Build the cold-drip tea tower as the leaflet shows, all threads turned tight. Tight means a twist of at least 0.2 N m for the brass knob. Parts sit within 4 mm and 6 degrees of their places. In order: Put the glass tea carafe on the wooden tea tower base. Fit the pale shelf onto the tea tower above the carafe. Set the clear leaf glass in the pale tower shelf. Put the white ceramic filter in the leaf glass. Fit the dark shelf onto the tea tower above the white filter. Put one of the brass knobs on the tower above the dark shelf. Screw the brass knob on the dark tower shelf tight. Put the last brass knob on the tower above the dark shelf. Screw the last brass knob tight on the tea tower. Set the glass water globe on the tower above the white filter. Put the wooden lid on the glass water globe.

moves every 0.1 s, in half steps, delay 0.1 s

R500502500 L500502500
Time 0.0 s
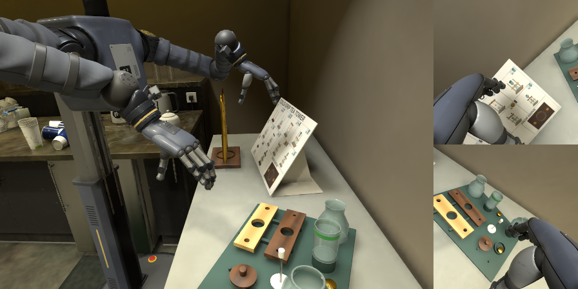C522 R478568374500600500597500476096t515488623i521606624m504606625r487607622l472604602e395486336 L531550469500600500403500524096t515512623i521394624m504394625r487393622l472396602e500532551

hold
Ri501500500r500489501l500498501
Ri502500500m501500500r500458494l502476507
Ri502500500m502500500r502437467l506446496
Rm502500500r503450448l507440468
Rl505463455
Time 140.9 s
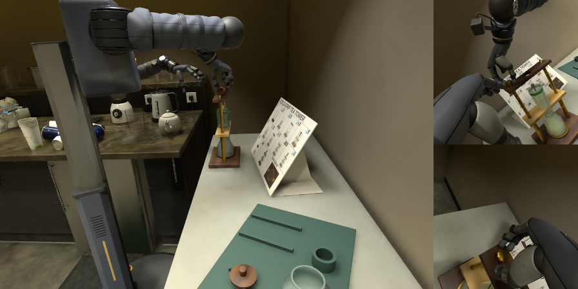C522 R503551553500600500589500546031t514525624i524570625m506571625r490541559l478540554e510496466 L464548575539583460425554539096t515512623i521394624m504394625r487393622l472396602e355543588

R500502500500496500500r500500504l500500502
R503500500500480500500r500500502l500500502
R504496499500468500500t501504500i500495500m500496500r500499503l500500503
R506496498500476500500t501511500i500489500m500489500
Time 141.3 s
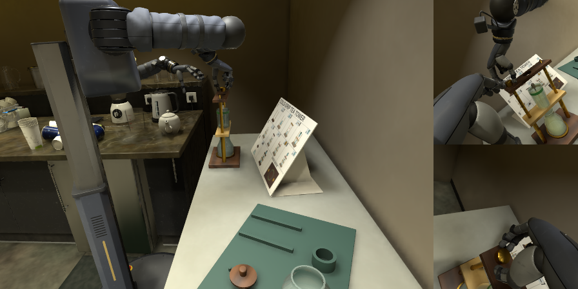C522 R503551553500600500584500555030t514524624i524569625m506570625r490541564l478540557e510496464 L464548575539583460425554539096t515512623i521394624m504394625r487393622l472396602e355543588

Rt501507499i499496499m500497499r500500501
R500502500500498500500t501516495i498493497m500494497r500500498l501500498
Rt502526490i498488495m500492495r500500497
Rt503527490i498487496m500490496r500500497l501500497
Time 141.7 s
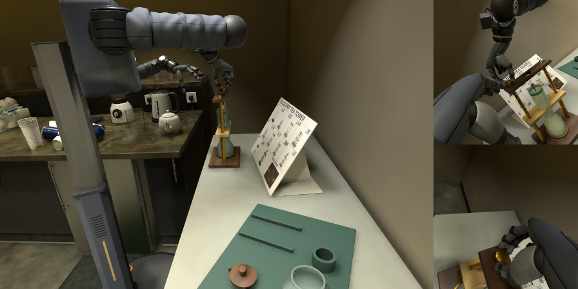C522 R503550553500600500579500561019t515529624i523565625m506563624r490540565l479539558e511496461 L464548575539583460425554539096t515512623i521394624m504394625r487393622l472396602e355543588

Rt503527490i498485496m499489496r500500497l500500498
R503506500m499489496r500500497l500500498
R503512500r500500497l500500498
R503512500498506501500i498486495m500491496r500500497l501501498
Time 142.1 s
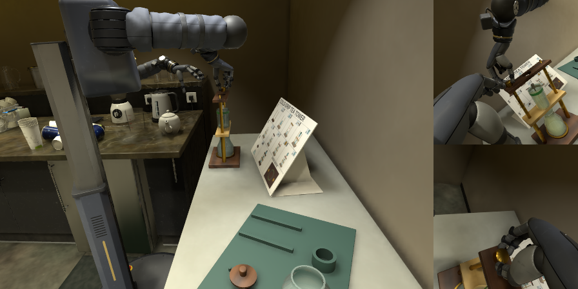C522 R503551553500600500579500561017t515530624i524563625m505561624r490540561l479539555e511496461 L464548575539583460425554539096t515512623i521394624m504394625r487393622l472396602e355543588

R503512500498512501500
R503512500498520501500r500501498l500501498
R503510500500526500500
R502510499500526500500
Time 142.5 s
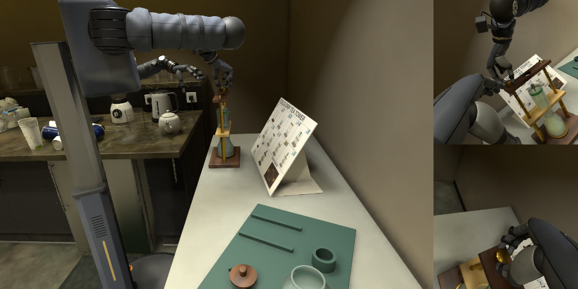C522 R503551553500600500585500552017t513530624i525563625m505561624r490541558l479541553e511497463 L464548575539583460425554539096t515512623i521394624m504394625r487393622l472396602e355542588

R502510499498524501500t506527489r499501498l500501499e490500520
R503510498498524501500e490498520
R503510498498522501500t509527489l500501499e490500520
R503510498498518501500t510527490r500502499
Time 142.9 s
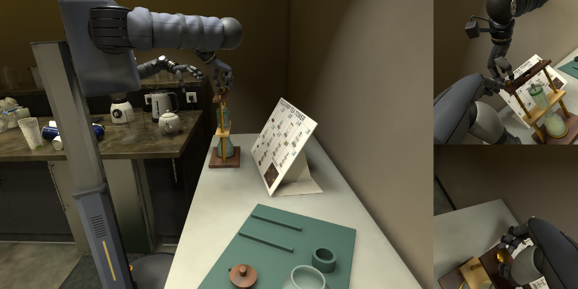C522 R503551553500600501593500537016t510531623i525563625m506562624r490542556l478542551e509497467 L464548575539583460425554539096t515512623i521394624m504394625r487393622l472396602e355542588

R504508499500514500500
R504508499500510500500
Rt511527489i496487495
hold
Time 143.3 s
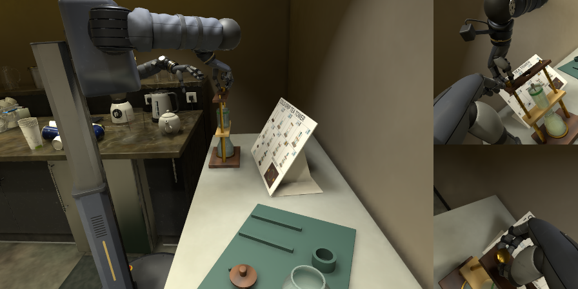C522 R503551553500600501596500529016t510531623i525562625m506562624r490543556l478542551e508497469 L464548575539583460425554539096t515512623i521394624m504394625r487393622l472396602e355542588

Rt512527489
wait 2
R503508500498508501500
R503508500498514501500
R503508500498516501500
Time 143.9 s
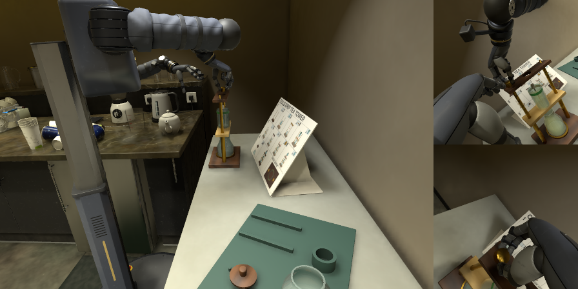C522 R503551553500600501596500527016t512531623i524563625m506561624r490543556l478542551e507497470 L464548574539583460425554539096t515512623i521394624m504394625r487393622l472396602e355542588

R503508500498518501500t512527489i497486495
R503508500500518500500
R503508500499516498500
R503506500498512501500
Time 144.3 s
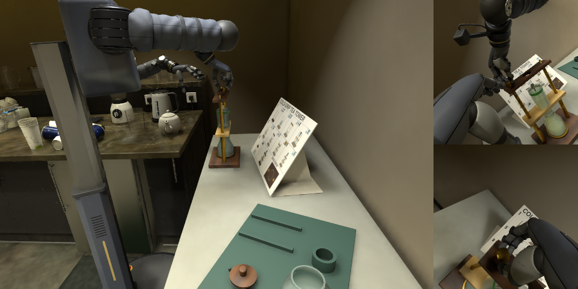C522 R503551553500600501599500516016t511532623i523563625m506561624r490543556l478542551e506498472 L464548575539583460425554539096t515512623i521394624m504394625r487393622l472396602e355542588

R503506500498506501500t514527489
hold
hold
hold
R504506502500472500500t515528488i498485494
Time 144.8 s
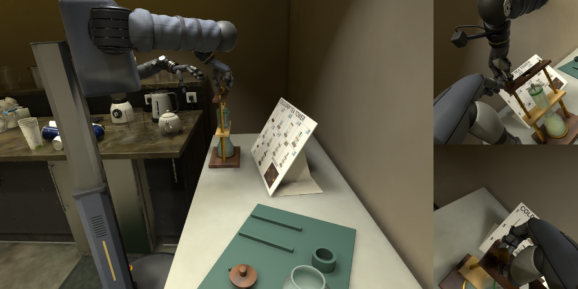C522 R503551553500600500599500512016t511532623i523563625m506561624r490543556l478542551e505498473 L464548575539583460425554539096t515512623i521394624m504394625r487393622l472396602e355542588

R504506502500446500500t512521492i498488496m500493497e525486457
R503504500500458500500t503508498i499496499m500498499
Rt496499500i500499500m500502501
Rt496499500i500501500m500504501
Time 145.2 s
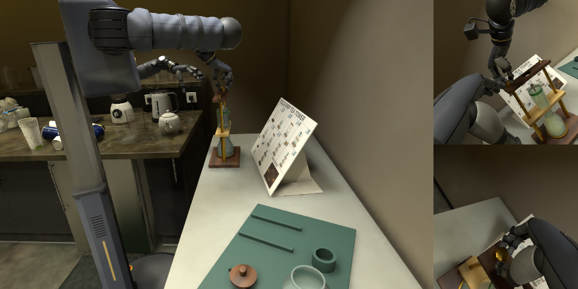C522 R503551552500600500593500537017t515531623i523565625m506560623r490543556l478542551e509497468 L464548574539583460425554539096t515512623i521394624m504394625r487393622l472396602e355543588

Rt497498499i500502499m500505500
Rt499497499i500504500m500505500
Ri500503500m500503500
Ri500500501
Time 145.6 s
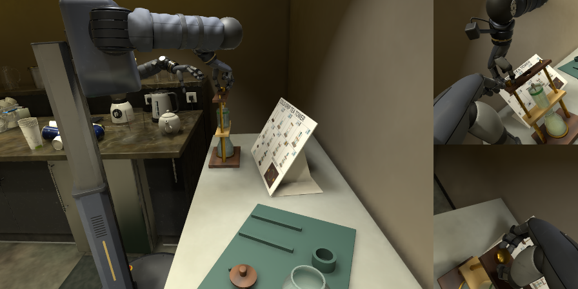C522 R503551553500600500593500538025t511527623i523568625m506566624r490543556l478542551e509497468 L464548575539583460425554539096t515512623i521394624m504394625r487393622l472396602e355543588

R499502498500494500500t502498501i501500500m500502501r500499502l500500502
R498498501500470500500t503498501i501501500r500498506l501498505
R500494503500450500500t503502501i501497500m501498501r500497510l501497508
R501494502500462500500t502511501i500490501m501491501
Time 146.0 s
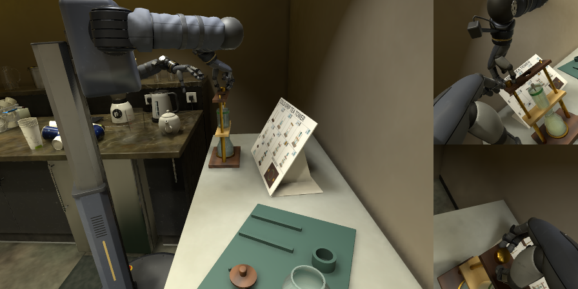C522 R503551553500600500589500546029t513524623i524568625m506568625r490542558l478541553e510496466 L464548575539583460425554539096t515512623i521394624m504394625r487393622l472396602e355543588

Rt502506499i499498499m500498499r500500504
Rt502516496i499494498m499494497r500501498l500500499
R500502500t503526490i498490495m499489494r500500497l501500497
Rt503527489i498487496m500488495r500500497
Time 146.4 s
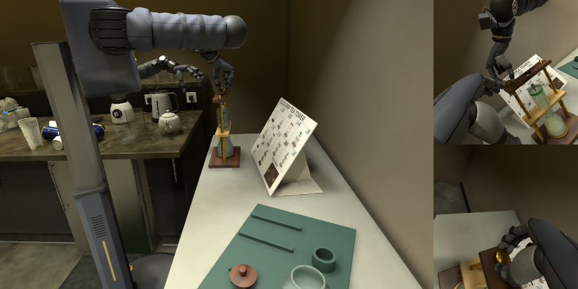C522 R503550553500600500579500561021t515529624i524565625m506564625r490541565l479539559e511496462 L465548574539583460425554539096t515512623i521394624m504394625r487393622l472396602e355543588

Rt503528489i498485495m500487495r500500497l501501497
R501506502r500500497
R501510502m499487495r500500497l500500498
R501510502501504502500t503528489i497487496r500500497l500500498
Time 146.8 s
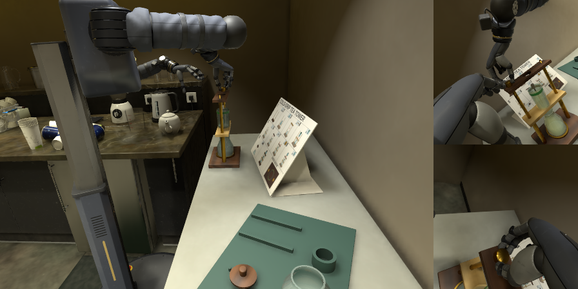C522 R503551553500600500580500560018t515530624i524563625m506563624r490540561l479540555e511496462 L464548575539583460425554539096t515512623i521394624m504394625r487393622l472396602e355543588

R501510502501512502500
R501510502500520500500r500501498l500501498
R503510500498524501500
R502510499498526501500e490496523
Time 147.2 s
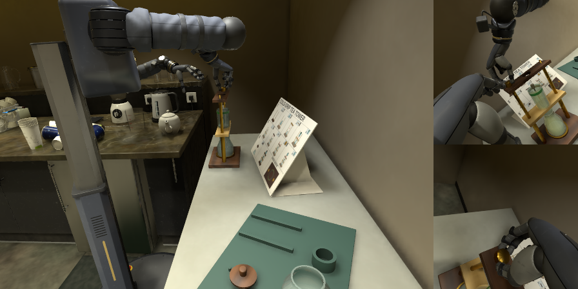C522 R503551553500600501584499554017t513530624i523563625m506563624r490541558l479540553e510497463 L464548574539583460425554539096t515512623i521394624m504394625r487393622l472396602e355543588

R502510499498526501500r499501499l500501499e490500520
R503510498498524501500t508528489e490500520
R503510498498520501500e491506517
R503510498498518501500r500501499e493504513
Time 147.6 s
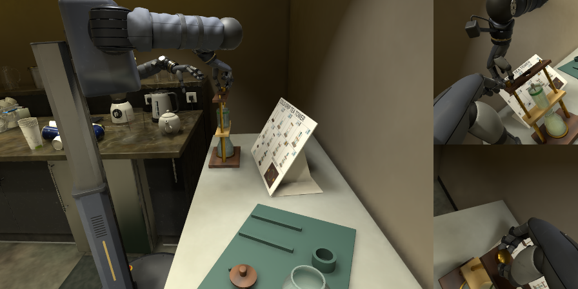C522 R503551554500600501592500539017t510530623i523562625m506563624r490542557l478541551e509497468 L464548575539583460425554539096t515512623i521394624m504394625r487393622l472396602e355542588

R502510496498516501500
Rt510529488r500501499
R503510495498506501500
Rt512528489m500486494
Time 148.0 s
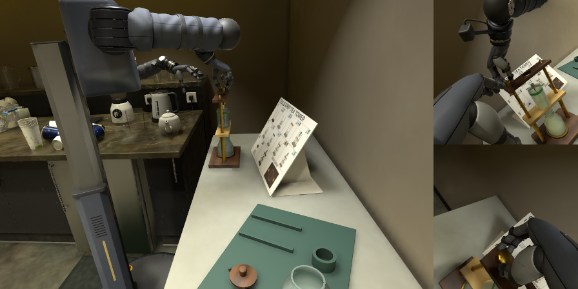C522 R503551554500600501595499530017t509531623i524561624m506563624r490543556l478542551e507497470 L464548575539583460425554539096t515512623i521394624m504394625r487393622l472396602e355542588

hold
hold
R502508496498506501500
R502508496498512501500
R502510496498514501500t513529488
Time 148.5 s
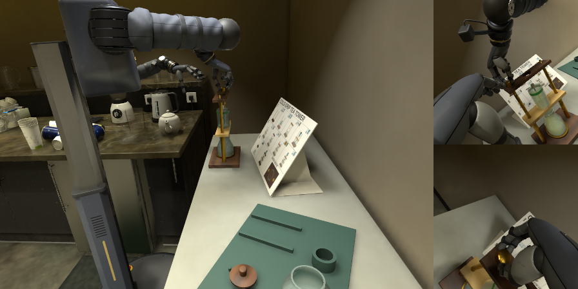C522 R503551554500600501596499528017t510531623i524562625m506563624r490543556l478542551e507497470 L464548575539583460425554539096t515512623i521394624m504394625r487393622l472396602e355542588

R502510496498516501500
R502508496498516501500
R502508499498514501500
Ri498486495m499488495
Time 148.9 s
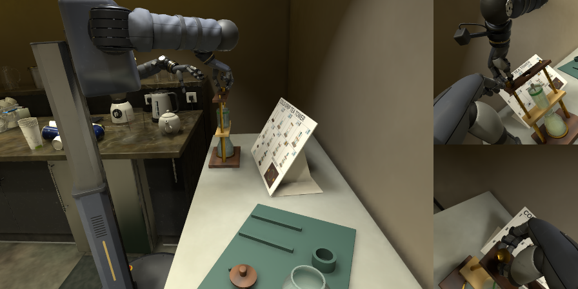C522 R503551553500600501598499518016t511531623i524563625m507562624r490543556l478542551e506498472 L464548575539583460425554539096t515512623i521394624m504394625r487393622l472396602e355542588

hold
hold
Rt514528489
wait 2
R501506502498472501500
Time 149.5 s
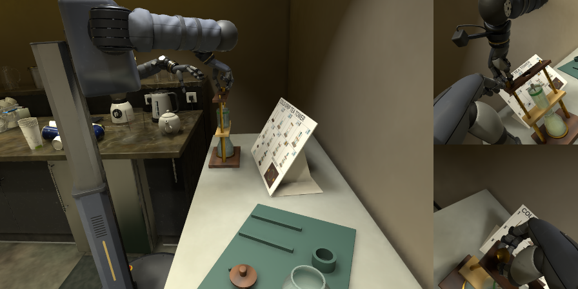C522 R503551553500600500599500515016t511531623i525563625m506562624r490543556l478542551e505498473 L464548574539583460425554539096t515512623i521394624m504394625r487393622l472396602e355542588

R501506502500446500500t511522492i497489496m499491496
R501506502501458502500t503508498i499496499m500497499
Rt497500500i500499500m500502500
Rt496499500i501501500m501504501
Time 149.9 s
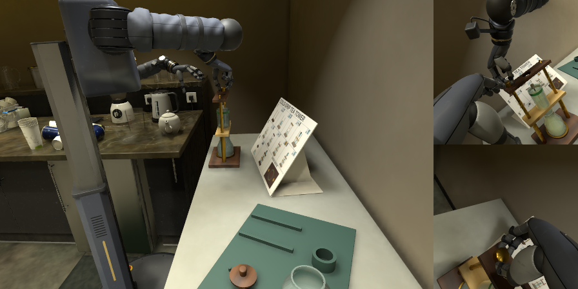C522 R503551553500600500592500540017t515530624i524564625m505560624r490543556l478542551e509497467 L464548574539583460425554539096t515512623i521394624m504394625r487393622l472396602e355542588

Rt497498499i500502499m500505500
Rt499497499i500503499m500505500
Rt502495500i500504500m500506500r500500503l500500503
Rt503496501i499503501m500504501r500499504l500499503
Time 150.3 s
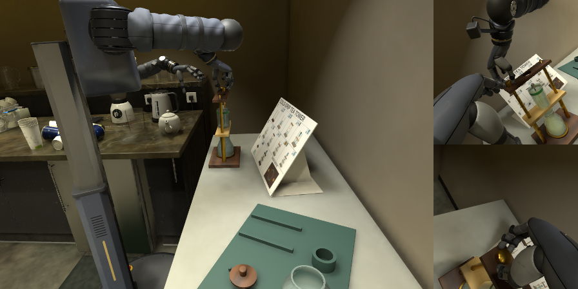C522 R503552554500600500591500541024t511527623i525566625m506566624r490543556l478542551e509498467 L464548575539583460425554539096t515512623i521394624m504394625r487393622l472396602e355542588

R500500497500494500500t502498501r500498507l501498506
R500496500500474500500r500499504e511486479
R501492502500458500500t501504500i500496500m500496500r500499506l501499505
R502494499500468500500t501512500i500489500m500489500
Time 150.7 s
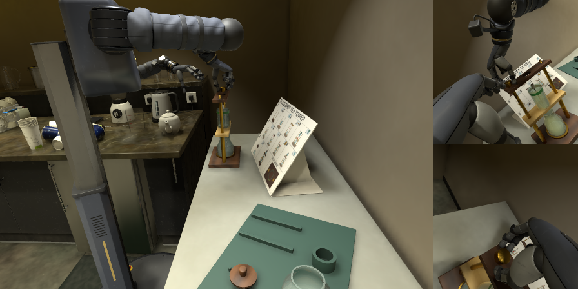C522 R503551553500600500588500548031t514523624i524569626m506570625r490541562l479540557e510497465 L464548575539583460425554539096t515512623i521394624m504394625r487393622l472396602e355542588

Rt501508499i499496499m500497499r500499502l500500501
R500502500t502517495i499494497m500495497r500500497l500500498
Rt503526489i498489495m500491494r500500497
Rt503527489i498487495m500489495r500500497l501500497
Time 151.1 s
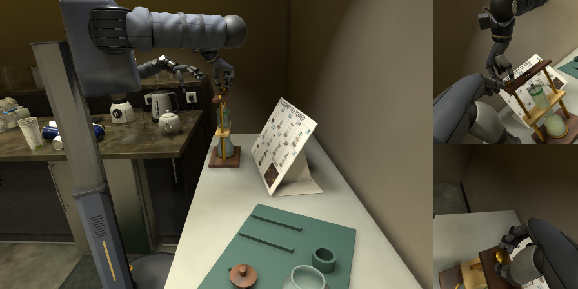C522 R503550553499600500580501560021t515529624i524565625m506564624r490540565l479539559e511496462 L464548575539583460425554539096t515512623i521394624m504394625r487393622l472396602e355542588

Rt504528489i498485495m500488495r500500497
R502504503m499488496l501501498
R502510503r500500497l500500498
R501510502500506500500i497487496m500490496l500500498
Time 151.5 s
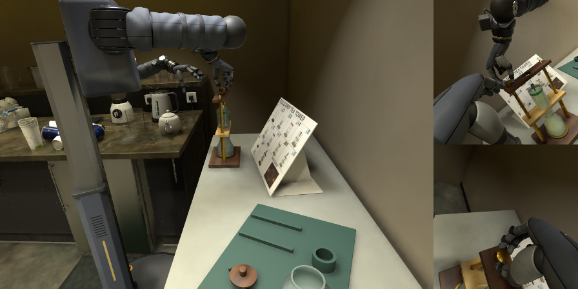C522 R503551553500600500580500560018t515530624i524563624m506563623r490540561l479540555e511496462 L464548575539583460425554539096t515512623i521394624m504394625r487393622l472396602e355542588

R503510500500512500500r500501497l500500498
R503510500500520500500
R501510502498526501500t504528489r500501498l500501498
R503510500498526501500
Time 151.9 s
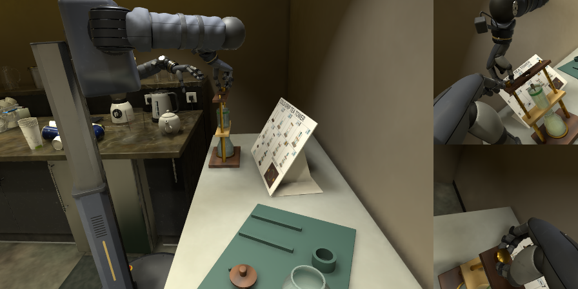C522 R503551553500600501586500551018t513530624i524563625m506563624r490541558l479540553e510497464 L464548575539583460425554539096t515512623i521394624m504394625r487393622l472396602e355542588

R503510500500524500500i498487496m499489496r500501498
R504510499500522500500
R503510498498522501500t509528489r499501499l500501499e490498520
R503508498498520501500
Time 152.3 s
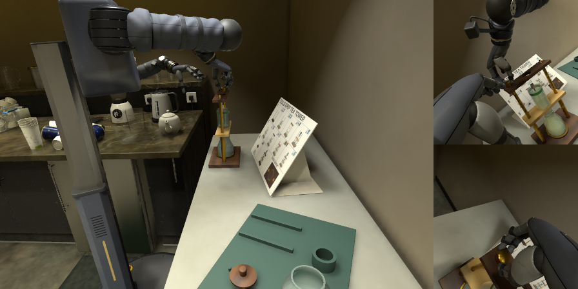C522 R503551554500600501593499537017t510531623i524562624m505564624r490542556l478541551e509498468 L464548575539583460425554539096t515512623i521394624m504394625r487393622l472396602e355542588

R503508498498516501500
R503508498498510501500
Rt511528489m500488495r500501500
hold
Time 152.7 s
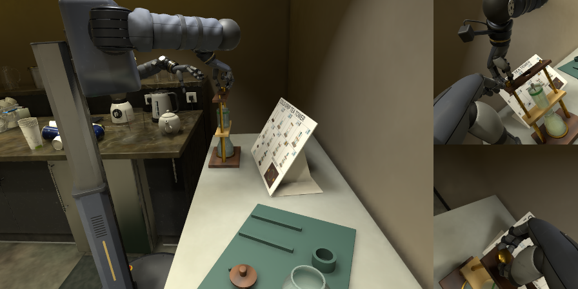C522 R503551554500600501596500529016t510531623i524562624m505564624r490542556l478542551e507497470 L464548575539583460425554539096t515512623i521394624m504394625r487393622l472396602e355542588

hold
Rt513528489
hold
hold
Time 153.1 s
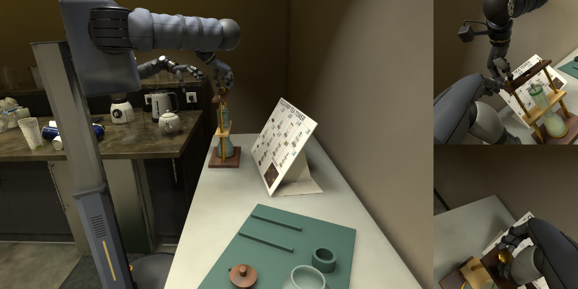C522 R503551554500600501596499528016t510531623i524562624m505564624r490543556l478542551e507497470 L464548575539583460425554539096t515512623i521394624m504394625r487393622l472396602e355542588

R502508499498508501500
R500508497498514501500
R499508498498516501500
R499508498498518501500t513528488
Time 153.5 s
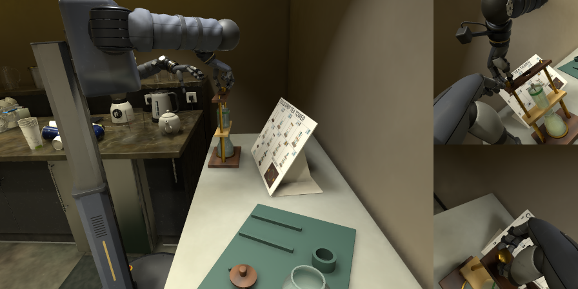C522 R504551554501600501597499523016t511532623i524562625m505564624r490543556l478542551e507498471 L464548575539583460425554539096t515512623i521394624m504394625r487393622l472396602e355542588

R499508498498518501500
R499508498498516501500
R499508498500512503500t514527489m500487495
hold
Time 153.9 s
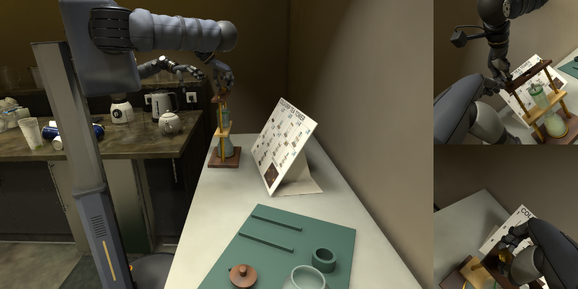C522 R504551554500600500599500512016t511532623i525562625m506564624r490543556l478542551e505498474 L464548575539583460425554539096t515512623i521394624m504394625r487393622l472396602e355542588

Rt515527488i497487495
hold
hold
R497508500498472501500
R498506501498446501500t512521492i497490496m500490496e523490459
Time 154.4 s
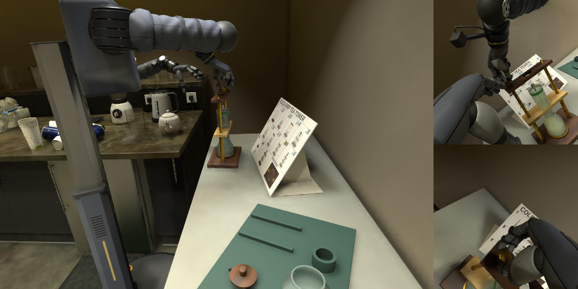C522 R504551553500600500599500512016t512532623i525562624m506565624r490543556l478542551e505498474 L464548575539583460425554539096t515512623i521394624m504394625r487393622l472396602e355542588

R498506501501460502500t503507498i499496499m500497499
R498506501501486502500t496499500i500499500m500501500
Rt495498500i500501500m500503500
Rt497498500i500502500m500504501
